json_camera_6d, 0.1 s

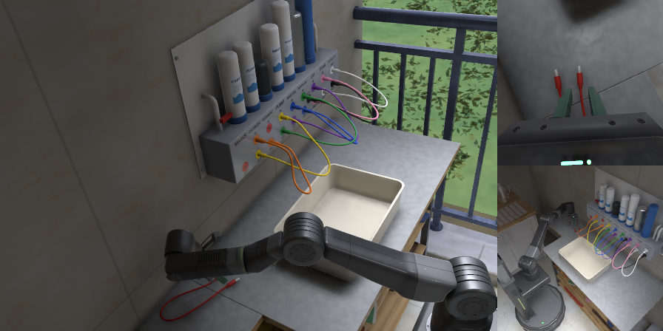R -89 345 1485, 46 55 69, 57 42 -71, 28. Base. Camera 1992, -13 -80 -58
{"arm": {"position": [-0.089, 0.345, 1.485], "rotation": [0.682, -0.722, 0.118, 0.566, 0.419, -0.710], "gripper": 0.028}, "base": [0.000, 0.000, 0.000]}

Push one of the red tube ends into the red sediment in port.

{"arm": {"position": [-0.081, 0.352, 1.495], "rotation": [0.685, -0.720, 0.111, 0.559, 0.422, -0.714], "gripper": 0.028}, "base": [0.000, 0.000, 0.000]}
